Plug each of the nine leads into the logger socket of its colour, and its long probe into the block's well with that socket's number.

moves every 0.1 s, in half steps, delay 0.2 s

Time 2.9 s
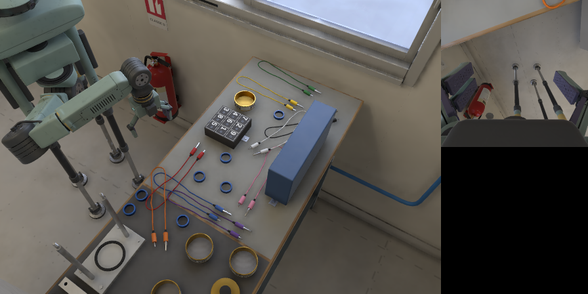C555 R434747441500600500423500436120e359707395

hold
R500500503
R502500512504502499500
R502500527513506497500e497500500
R503498547521510497500e494498500
R502494567530516498500e493498501
R502488585540520498500e492500499
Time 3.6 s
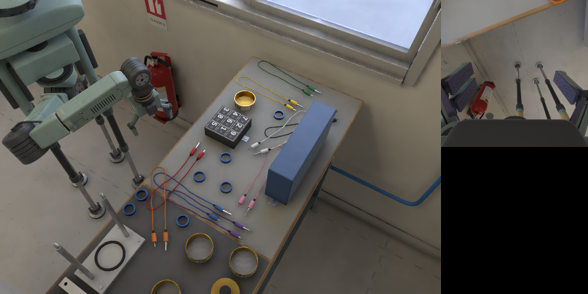C555 R434747444501600504422503438120e359707395

R502476598548526498500e487502498
R504462610555532503500e487502498
R503448618565538508500e486504499
R503430618570544514500e483504499
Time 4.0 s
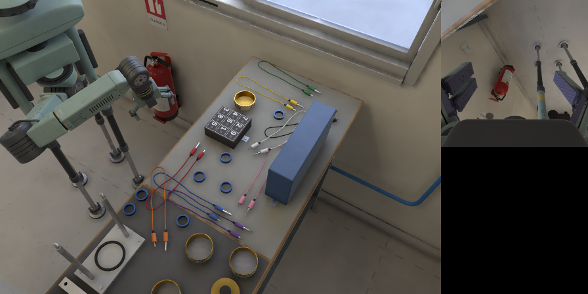C555 R435744464506593536412522457120e357706395

R508408617576550522500e482504497
R514392606580552532500e485504497
R521382587583552539500e485506497
R530374566587554547500e482506497
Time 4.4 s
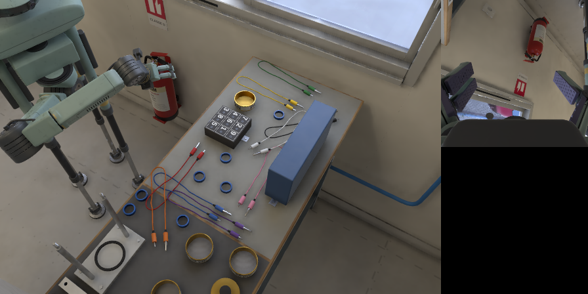C555 R436730487513570570403523495120e354705395

R541372542589556555500e479506497
R550384513585552559500e482508497
R558398490584550562500e483510496
R563418470584548565500e482506497
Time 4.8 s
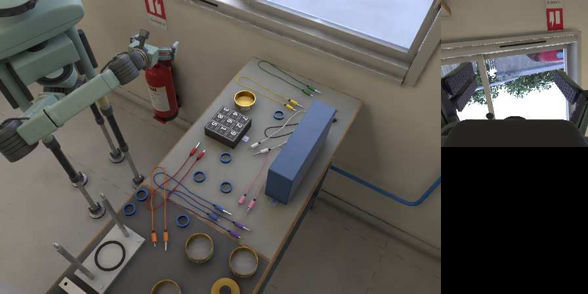C555 R442704502530526592410478536120e350705396

R565438453583548566500e482506497
R563464441577544566500
R555488438570540561500
R551504436565538558500
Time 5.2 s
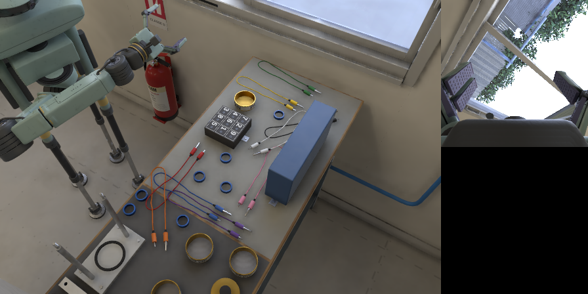C555 R455685497558494581449419530120e346704396

R539518441554534551500
R528526447546530545500
R521530453540526537500e493506498
R514530464530520529500e497508497
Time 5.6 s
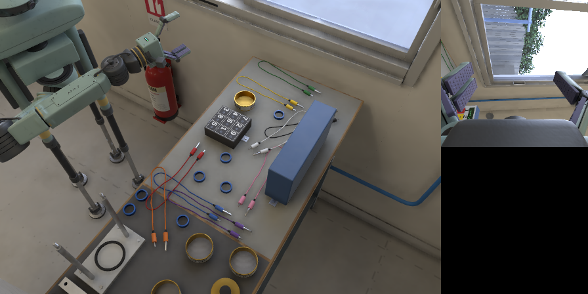C555 R466686482583492555498401490120e343704396

R510524475521514522500e497502500
R505514485513510515500e498498501
R500506494506506508500e498498501
hold
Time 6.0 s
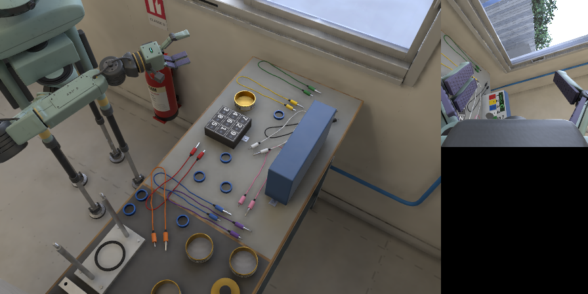C555 R469692475591500542515406468120e342706396

R500500500
hold
hold
R500500497
R504498486505504503500
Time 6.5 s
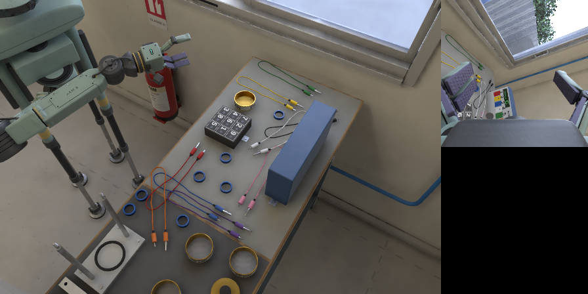C555 R469692475591501541516407466120e342705396

R508498467513514510500
R513500444523522517500
R512502424532530522500e482490507
R507506407540538529500e480492507
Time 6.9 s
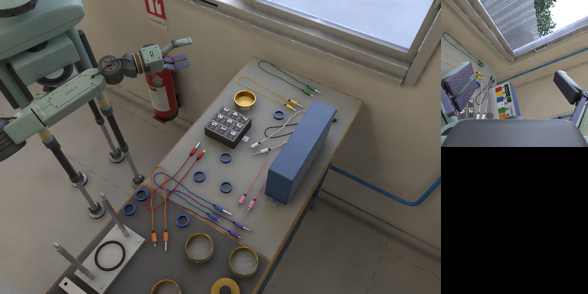C555 R471692470594503534518411459120e341705396

R499514393548544535500e475490508
R485522387556550539500e471486512
R468530388562554542500e469484516
R450542392565558545500e469484516
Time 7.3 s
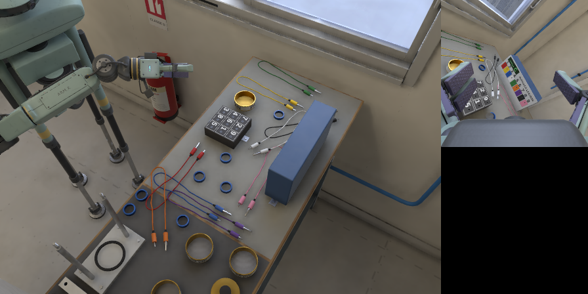C555 R472694449598518510520434427120e337703398

R440556402559558547500e481488511
R429568408556560550500e490494506
R416572417554562551500e494496505
R402566434551560551500e493498504
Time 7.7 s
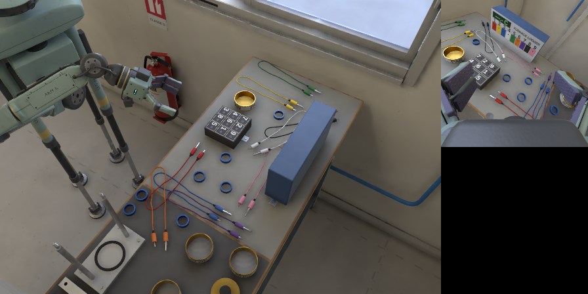C555 R460704426585551486497478402120e330701400

R392556453547558552500e495496504
R386546468543554553500e495494504
R389532481537546550500e497496503
R394520490532540547500e497496503
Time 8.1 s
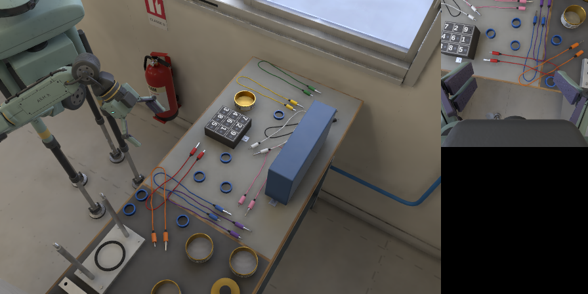C555 R439718413551584482457507410120e328702401

R400512496526536543500e500496503
R413502500520528538500e500496503
R429496503517522533500e501496502
R446496501512516527500e503496500
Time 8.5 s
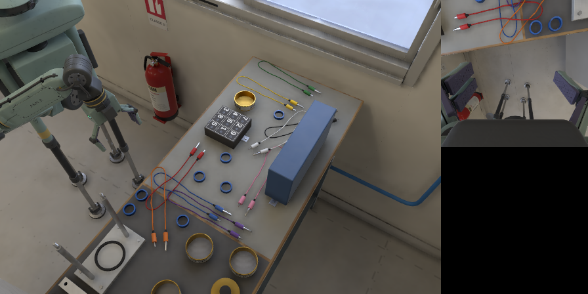C555 R416722412518598493431507428120e326702401

R462496501507512518500e503498500
R482498500503506510500
hold
R500500500
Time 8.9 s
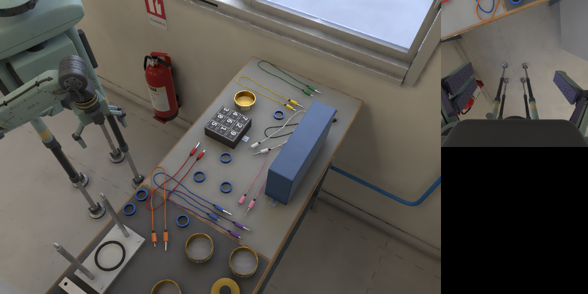C555 R405721412501600500423501437120e326702401

hold
hold
B501501501
B505507506
B512516515
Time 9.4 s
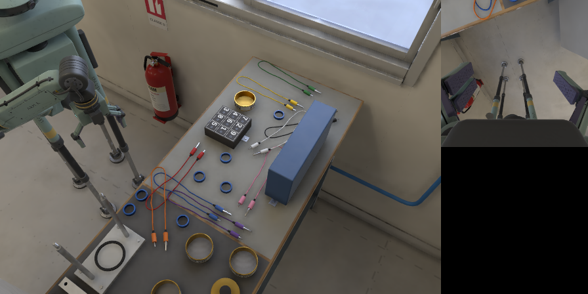C555 R405720412500600500423500437120e326701401

B519525524
B523530528
B522530528
B519525523
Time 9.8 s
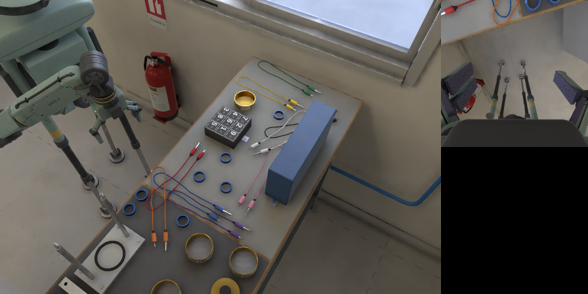C555 R424721419500600500427500432120e346701403

B512516515
B505507506
B500501501
B500500501
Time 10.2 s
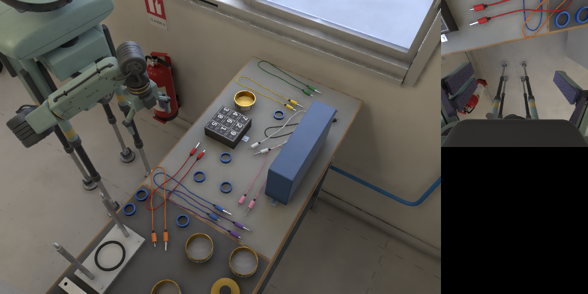C555 R439721425500600500430500428120e361701405

hold
B502502502
B503504503
B504505504
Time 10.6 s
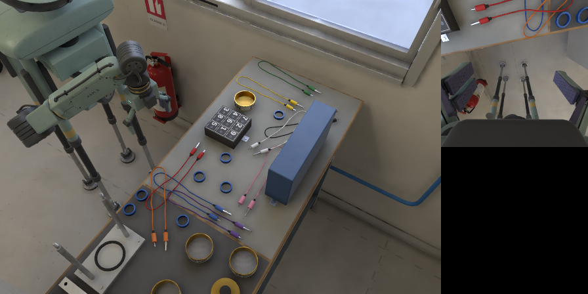C555 R440721425500600500431500428120e362701405

B504505505
B504505505
B504506505
B505506506
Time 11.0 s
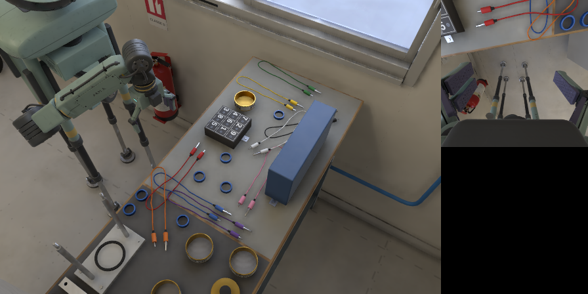C555 R444721427500600500432500427120e366701406

B505507507
B506507507
B506508507
B506508508
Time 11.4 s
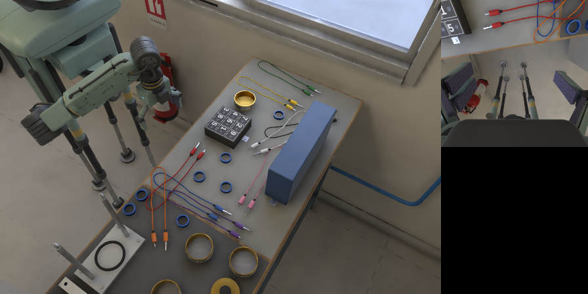C555 R448721429500600500433500426120e371701407

B506508508
B506508508
B507509508
B507509508
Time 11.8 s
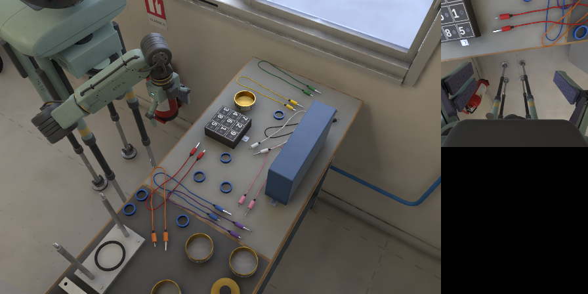C555 R456720433500600500435500424120e379701409

B507508508
B506508508
R499500498 B506508508
B506508508
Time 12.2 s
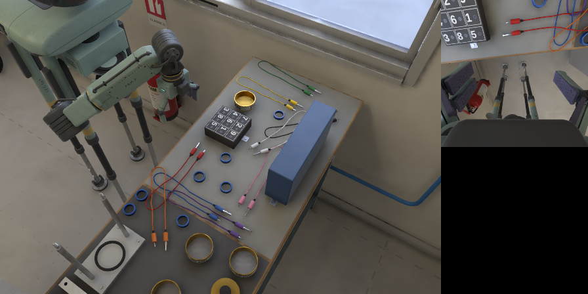C555 R463721436500600500437500423120e387701410

B506508507
B506508507
B506507507
B505506506
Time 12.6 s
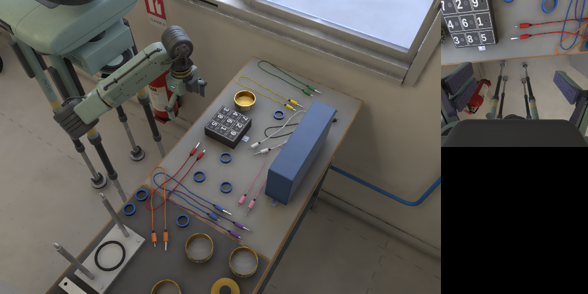C555 R469721440500600500438500421120e394701412

B505506506
B504506505
B504505505
B503504504
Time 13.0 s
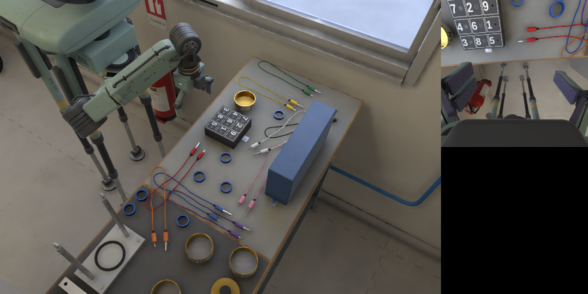C555 R474721443500600500440500420120e399701414

B503504504
B502503503
B502502502
B501502501
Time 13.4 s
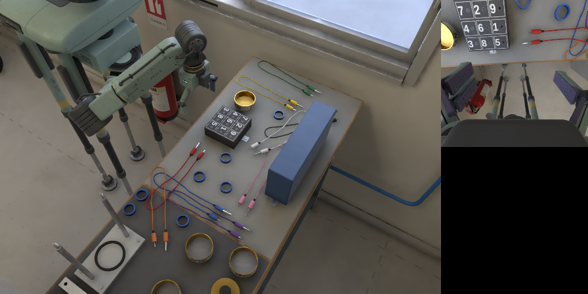C555 R476720445500600500441500419120e402701415

hold
hold
hold
hold
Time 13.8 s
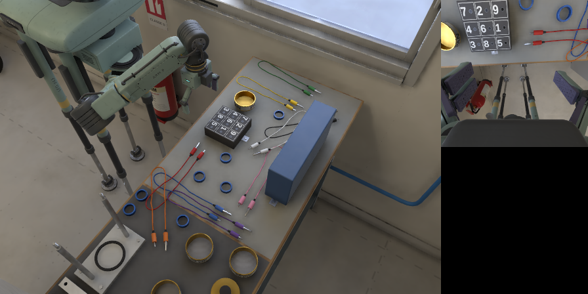C555 R477721445500600500441500419120e403701415

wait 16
B500500501
B503500509
B508501525
B514502542
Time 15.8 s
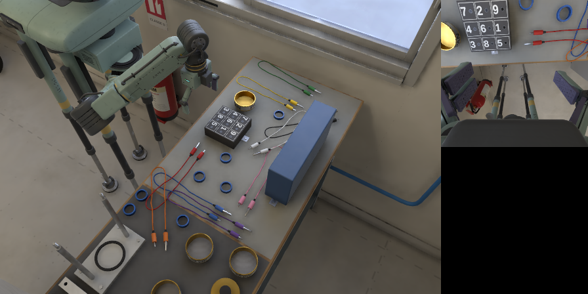C555 R477721445500600500441500419120e403701415

B519502554
B521502560
B521502562
B520502559
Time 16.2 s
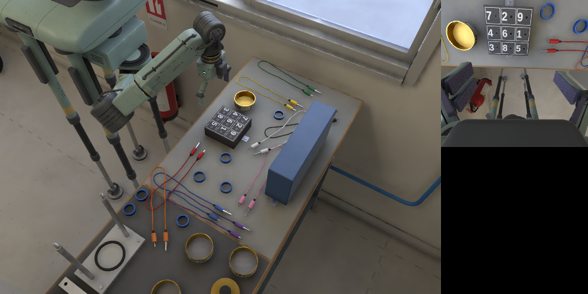C555 R493721458500600500452500412120e427701419

B516502548
B511502533
B505501517
hold
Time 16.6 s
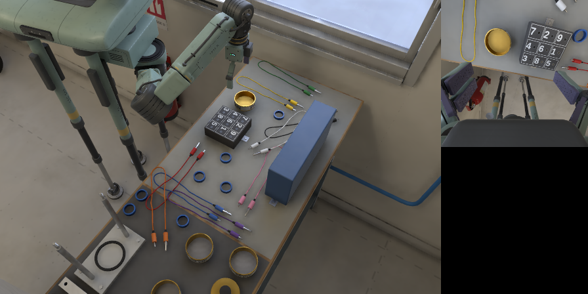C555 R509721475500600500466500406120e446701425

hold
hold
hold
R546506492500490500460
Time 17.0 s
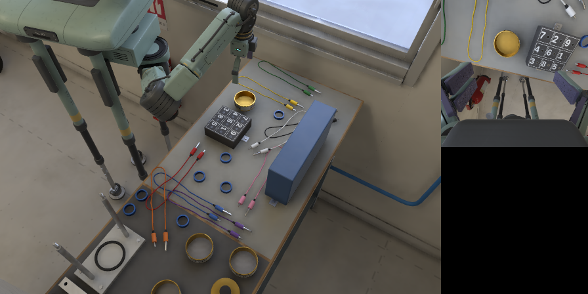C555 R511720479500600500469500405120e450701427

R591512486499480498460
R610520485499474498460e575512520
R609524486499472498460e557492527
R606524486499472496460e553492528
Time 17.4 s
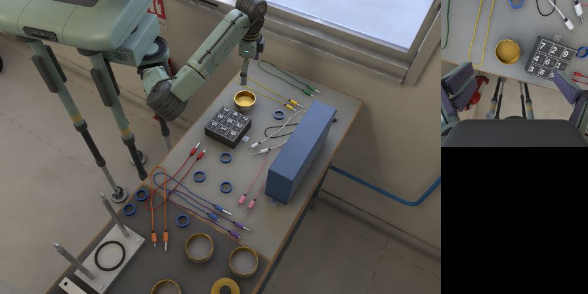C555 R521722477500600500476500403117e458703429

R609526483499472496460e564508529
R608528485499472496460e568518531
R609528483499472496460e571520537
R608528485497472497460e570520543
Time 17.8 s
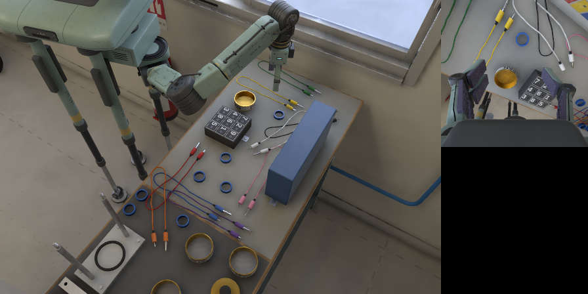C555 R544727474501600500496500400084e471703435

R608532485497472497460e570518548
R606536483498472494464e568522549
R604542483498472494500e564524553
R596550484496472495500e562524557
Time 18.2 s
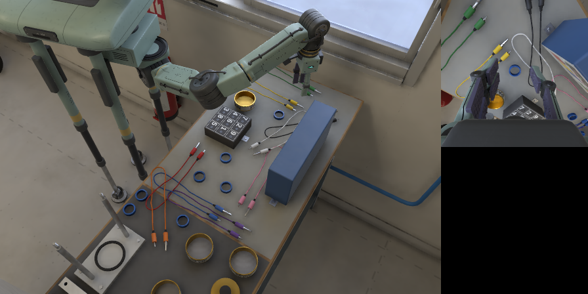C555 R567733471501600499517499401048e487707444

R586558487497474497500e552528555
R555570490497480497500
R520570496497488497500
R503544497
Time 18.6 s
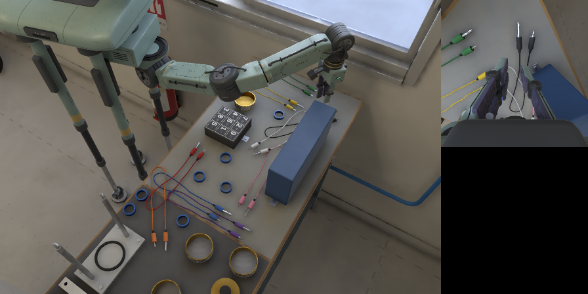C555 R589746467503600499539498408021e502715458

R501516502500498497500
R501500502
hold
hold
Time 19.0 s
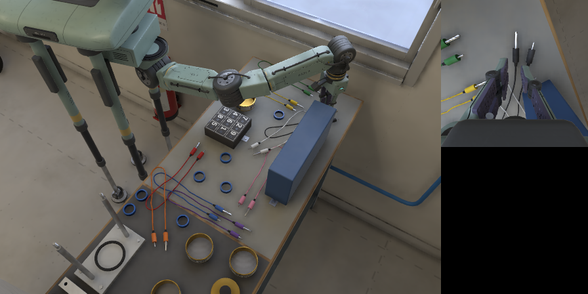C555 R590754467505600498542496409021e502718455

hold
R502524499
R506548498
R506554498
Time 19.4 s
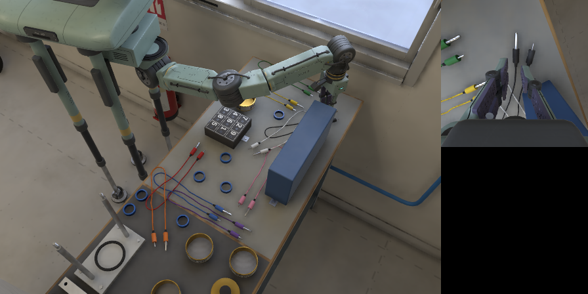C555 R590754467505600498542496409021e501718455

R502542499e499514490
R499526498
R500512500
hold
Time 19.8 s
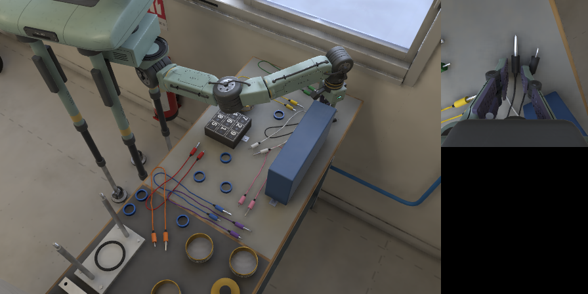C555 R591764466505600498542497409021e501723452

hold
R500500500500500500479
hold
hold
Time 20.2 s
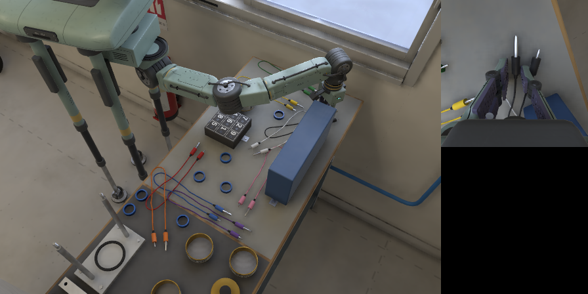C555 R591765466505600498542497409021e501724452

hold
hold
hold
hold
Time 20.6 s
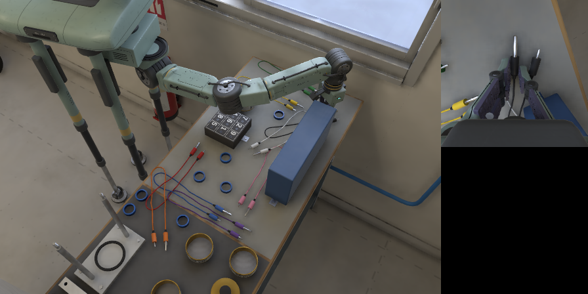C555 R591765466505600498542497409013e501724452

hold
hold
hold
R486488499
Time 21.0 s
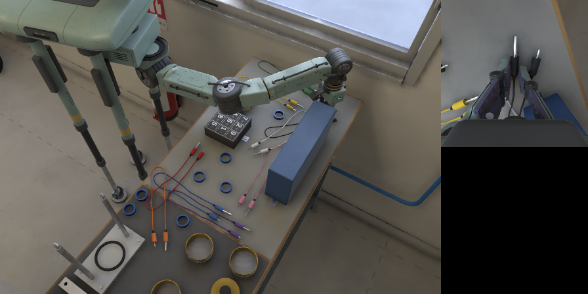C555 R591765466505600498542497409012e501724452

R467478499500498500500
R452480499500494500500
R441492498501494502500
R436498496501492502500
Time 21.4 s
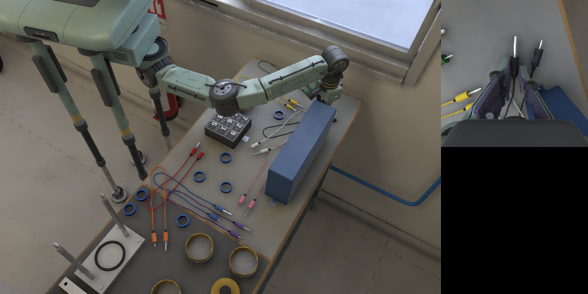C555 R585762466506600498544496410012e496723446

R435500492501492502500e450498453
R435498485500492503500e448496458
R439500481500492503500e452502462
R449508480501494502500e456506467
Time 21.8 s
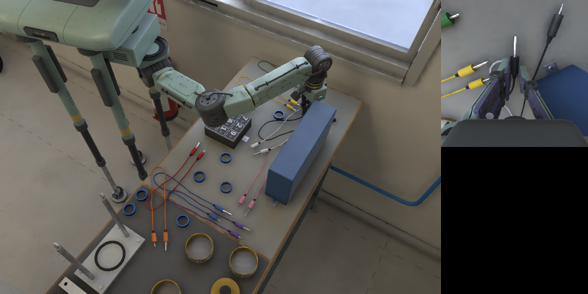C555 R572762465506600498548496412012e488723438

R459514483
R478514490
R495510497
R500506500
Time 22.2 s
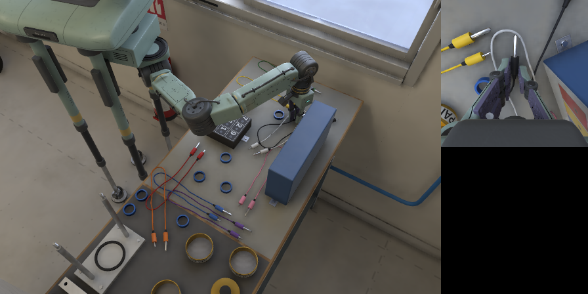C555 R562763461505600499551496414012e478724430

hold
hold
R500500500500498500510
R500500500500498500509
R500500500500500500500
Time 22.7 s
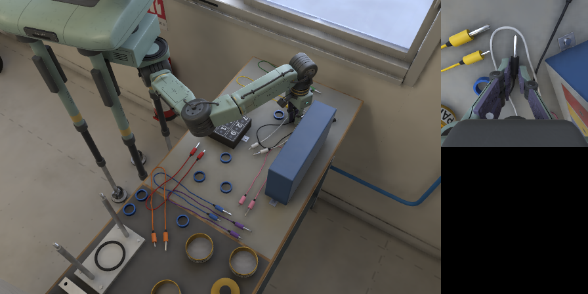C555 R562764461505600499551497414012e477725430

hold
R500496500
R500476500
R500454500500504500500e502472509
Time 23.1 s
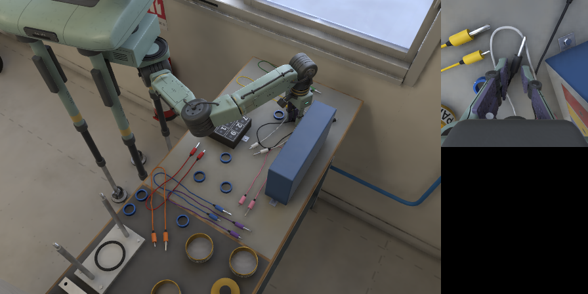C555 R562764461505600499552497414022e477725430

R492458499500520500500e491450508
R482472497498536501500e480448504
R479480494500546503500e483466501
R485484495500550503500e488480502
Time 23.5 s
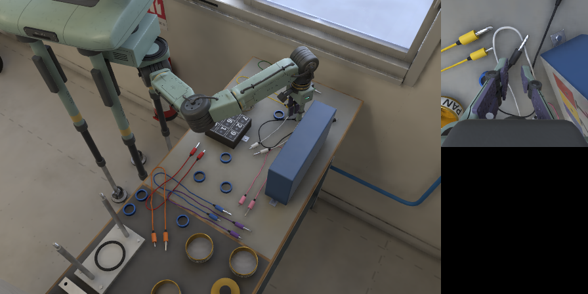C555 R561757461505600499546497411021e476719431

R486486496500550503500e491482502
R485486495498550501500e490482501
R484486490498550501500e487482500
R484488487498550501500e487482500
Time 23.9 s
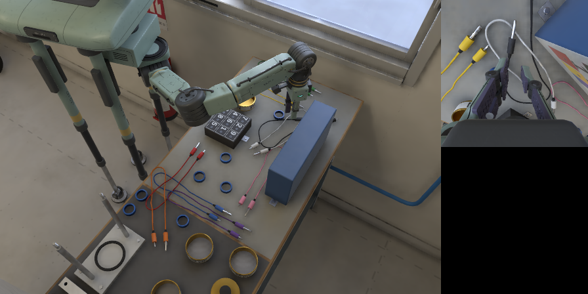C555 R557753460502600497507497400021e473712431

R484492487498552501500e490492498
R484494487498550501500e492498497
R484494485498550501500
R486494483497550500500
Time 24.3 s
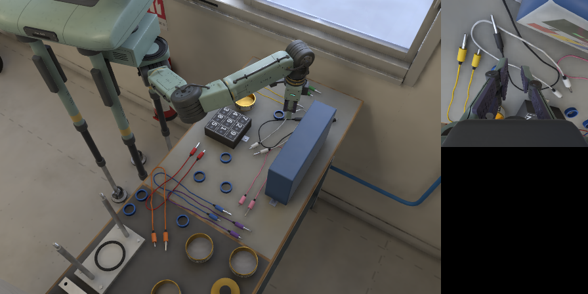C555 R554751458500600495473496404021e471709431

R487496482496552501500
R487498482496550501500
R487500482496550501500e486482502
R487498482496550498500e486480502
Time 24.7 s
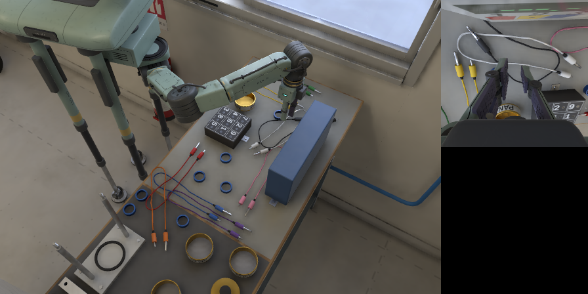C555 R551750454497600494439494421021e468708431

R489498483496550498500e486484502
R487500482494550500500e488486502
R489500481494550500500e488486502
R487500482496550498500e488486502
